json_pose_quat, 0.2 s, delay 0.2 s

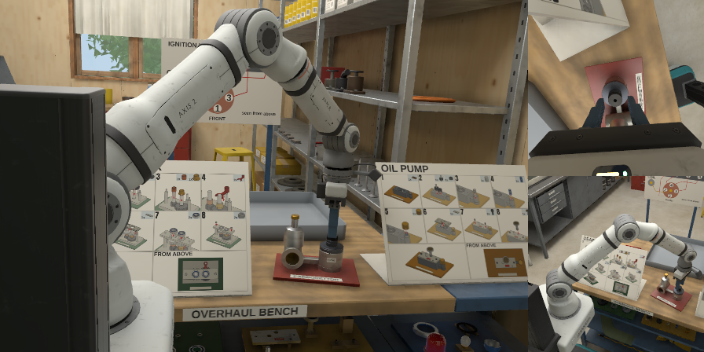R 449 -499 110, -1 0 -100, -95 31 1, 42. Base. Camera -598 -145 476, 96 -17 -22, -16 -99 5
{"arm": {"position": [0.449, -0.499, 0.110], "rotation": [0.002, 0.586, -0.811, -0.005], "gripper": 0.042}, "base": [0.000, 0.000, 0.000]}

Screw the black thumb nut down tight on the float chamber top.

{"arm": {"position": [0.442, -0.492, 0.182], "gripper": 0.080}}
